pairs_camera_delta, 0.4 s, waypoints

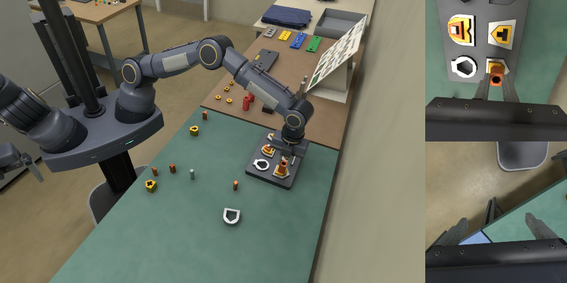R -506 118 675, 1 69 73, 83 -40 38, 110. L 249 74 926, 0 69 72, 89 33 -32, 22. Base. Camera 807, -1 -69 -72

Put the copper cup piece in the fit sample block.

R: position x=+0 y=+0 z=+0 rotation rx=+0.0 ry=+0.0 rz=+0.0 | L: position x=+0 y=+10 z=+10 grip=-22 | base forward=+0 left=+0 turn_left=+0.0
